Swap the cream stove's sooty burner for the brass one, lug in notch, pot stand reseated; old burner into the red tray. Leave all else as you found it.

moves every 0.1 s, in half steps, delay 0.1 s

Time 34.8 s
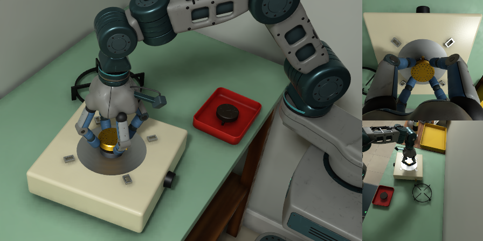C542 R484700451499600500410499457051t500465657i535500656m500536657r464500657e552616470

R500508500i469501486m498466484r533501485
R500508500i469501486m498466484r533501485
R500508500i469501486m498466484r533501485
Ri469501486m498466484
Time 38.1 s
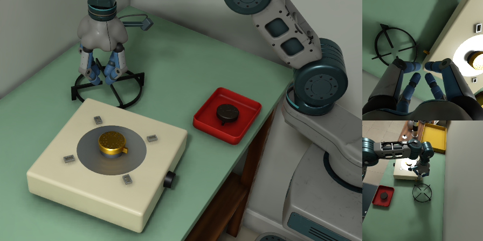C542 R473692497500600499444500417020t500481657i519500657m500520657r481500657e545624489

R478548592502470501500
R480558574501476503500
R487556544501486503500t500499500
R495544519502494501500
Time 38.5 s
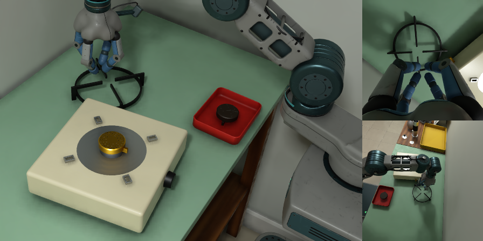C542 R469702517501600499464500407020t500481658i520500657m500520657r481500658e538634497

R497524501502498501500
hold
hold
hold
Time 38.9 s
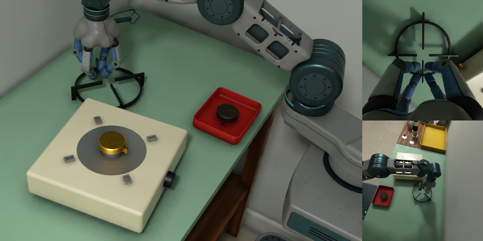C542 R468708519500600500467500406021t500480658i520500657m500520657r481500658e537637498

R500500500
R500506500
R500516500
R500526500
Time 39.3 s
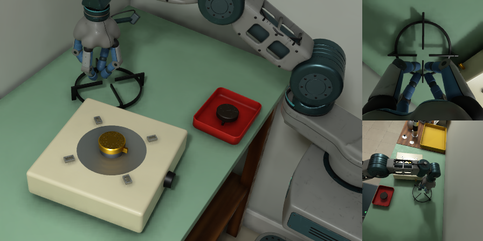C542 R468708519500600500467500406021t500480658i520500657m500520657r481500658e537637498

R502534501
R502536501
R501532498
R499520497
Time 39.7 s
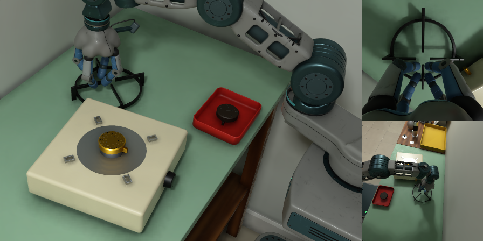C542 R468716519500600500467500406021t500480658i520500658m500520657r481500658e536638499

R500508500e502510505
Re502506505
hold
Rt500505500i495500500m500495500r505500500
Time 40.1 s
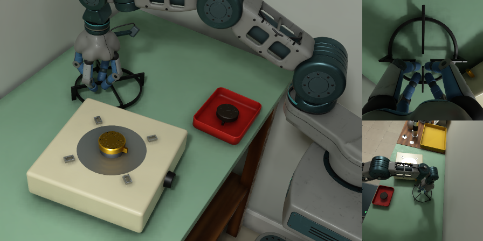C542 R468717519500600500467500406021t500480658i520500658m500520657r481500658e537640499

hold
R500500500t500505500i495500500m500495500r505500500
Rt500506500i495500500m500495500r506500500
Rt500502499i499500499m500499499r501500499
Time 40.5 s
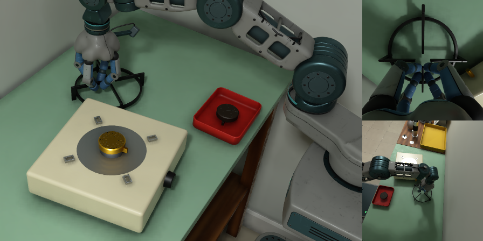C542 R468717519500600500467500406012t500485658i516500658m500516658r485500658e537640499

Rt500508495i487500493m500488493r513500493
Rt500515490i475500484m500476485r524500484
Rt500520487i468500478m500469479r531500478
Ri470500479
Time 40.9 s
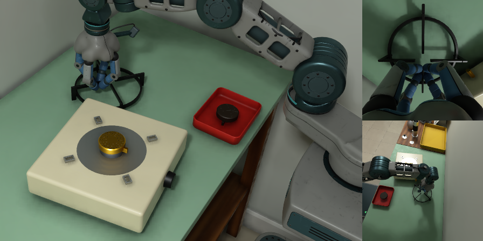C542 R468718519500600500467500406007t500487656i514500657m500514656r487500657e536640499

Rr529500480
Rt500518489
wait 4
R501496498
hold
hold
hold
R500484500
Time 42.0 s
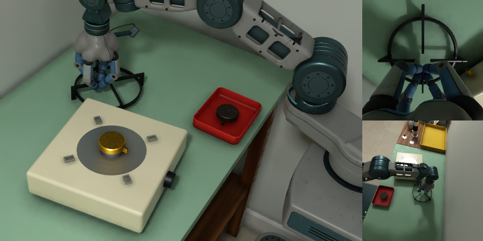C542 R468717519500600500467500406006t500488656i513500656m500513656r488500656e537640499

R500466500
R501444492
R503426482
R507414460
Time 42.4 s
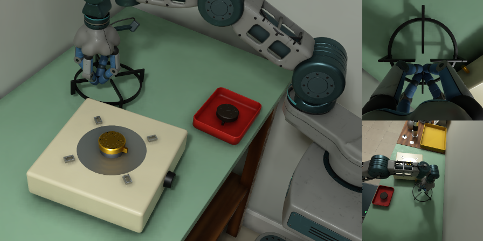C542 R468713519500600500467500406006t500488656i513500656m500513656r488500656e537637499

R509414442501502498500
R511422421
R513434411
R513446404
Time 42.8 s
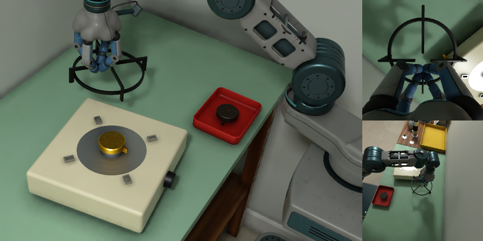C542 R469695507500600500466500406006t500488656i513500656m500513656r488500656e540629492

R514454401500500496500
R515464394
R515472392e508486452
R515480392501500498500e506494451
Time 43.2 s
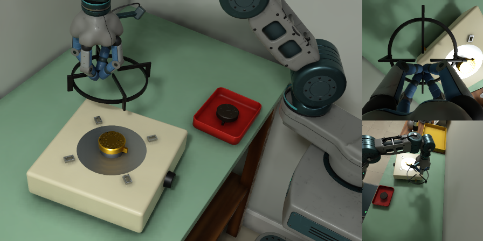C542 R472686489501600500466501406006t500488656i513500656m500513656r488500656e544622482

R515488394501500496500e502496449
R513500392
R513514394
R511530408
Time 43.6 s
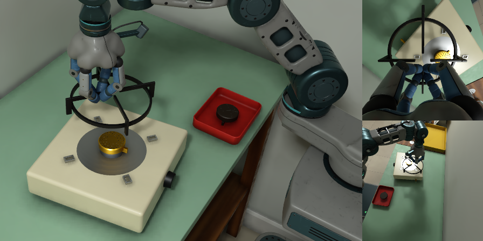C542 R475683463502600501466502406006t500488656i513500656m500513656r488500656e545621472

R510542429
R507546460499500497500
R503538486
R500522500
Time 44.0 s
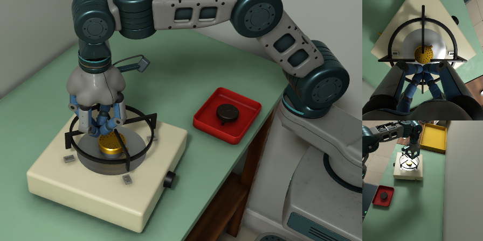C542 R477691448503600501466502406006t500488656i513500656m500513656r488500656e545622466

hold
hold
hold
hold
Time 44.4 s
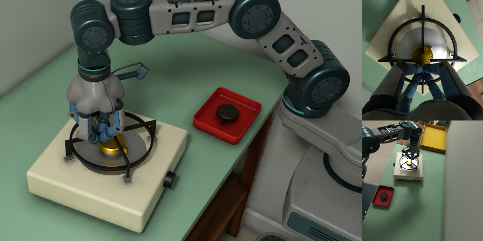C542 R477694448503600501466502406006t500488656i513500656m500513656r488500656e544623467

hold
R502498501
hold
hold
R500498500
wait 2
R500500500
R500504500
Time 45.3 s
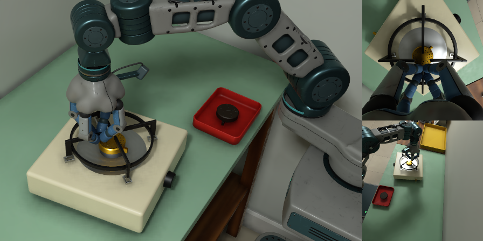C542 R477694448503600501466502406006t500488656i513500656m500513656r488500656e544623467

R502506501
R502506501501500498500
R502506501
R500508500t500517490i470500479
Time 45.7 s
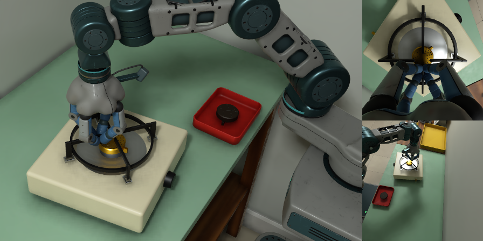C542 R477696448504600501466502406006t500488656i513500656m500513656r488500656e544624467

R500508500
R502506501
R502504501
hold
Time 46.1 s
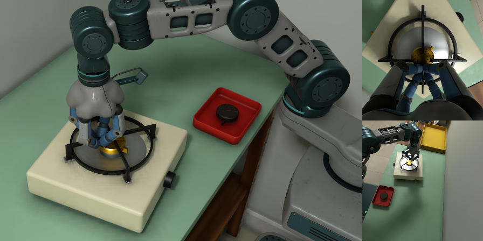C542 R477698448504600501466502406006t500488656i513500656m500513656r488500656e543624467

hold
R500502500500500500500t500509495i484500491m500485491r515500491
Rt500499500i501500500m500499500r499500500
Rt500498500i502500500m500502500r498500500
Rt500496500i504500500m500504500r496500500
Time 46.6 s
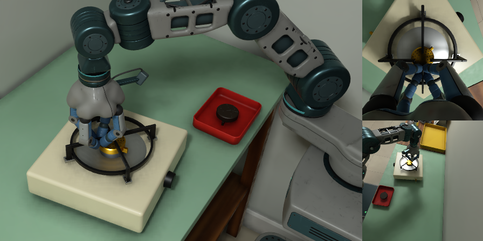C542 R477698448504600501466502406008t500487656i513500657m500513656r487500657e544624467

hold
hold
Ri502500500
Ri502500500
R502494501i502500501
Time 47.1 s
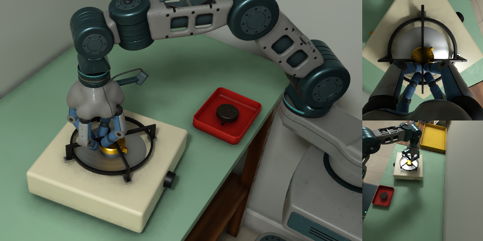C542 R477698448504600501466502406014t500484656i516500656m500517656r483500657e543624467

R502478501t500498501i502500501
R502458501t500499500i501500500
R504440500t500499500m500501500r499500500
R520428499t500487501i512500501m500513501r487500501
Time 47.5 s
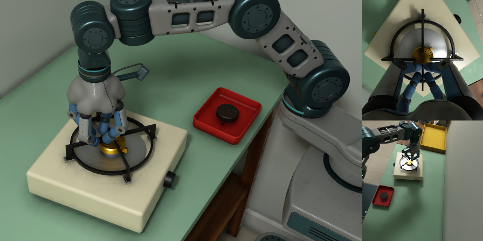C542 R477694448504600501466502406016t500483657i518500657m500517656r483500657e544623467

R542420501499500502500t500480501i524500501m500525501r474500501
R570424503t500468501i533500501m500533501r468500501
R588436504499500502500t500474501i532500500m500532500r468500500
R597454505499500502500t500478500
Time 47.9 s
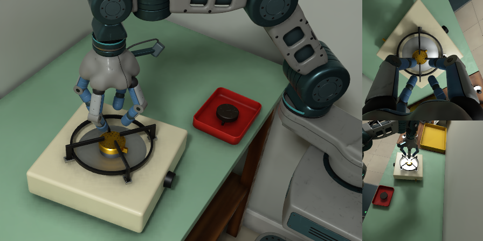C542 R483680448503600501466501406047t500467657i533500658m500533658r467500658e553616469

R599466505499500502500
R586478505
R562488500500500500500
R537494499
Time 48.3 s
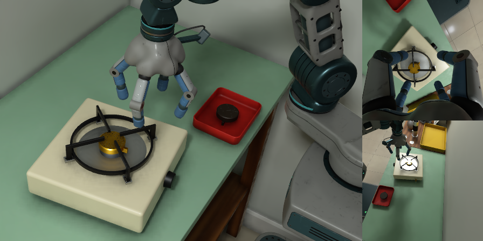C542 R505670449500600500466500406100t500441658i559500658m500559657r441500658e572607475

hold
R504500501
hold
hold
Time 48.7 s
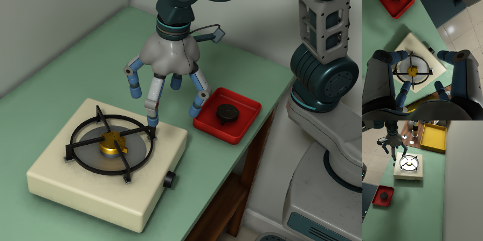C542 R510669449500600500466500406100t500440658i560500657m500560657r441500658e576606476

hold
hold
hold
hold
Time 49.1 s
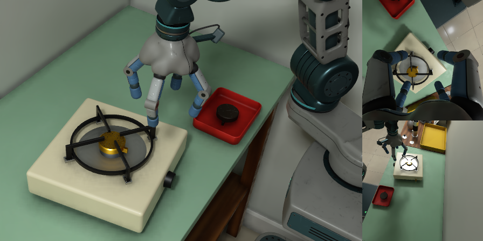C542 R510670449500600500466500406100t500440658i560500657m500560657r441500658e576606476

hold
hold
hold
hold
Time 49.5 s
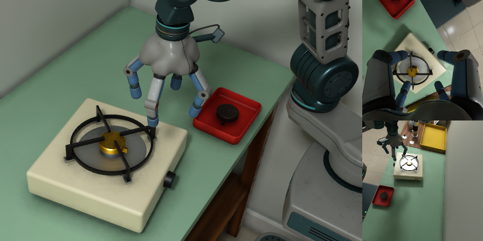C542 R510670449500600500466500406100t500440658i560500657m500560657r441500658e576606476

hold
hold
hold
hold
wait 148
done
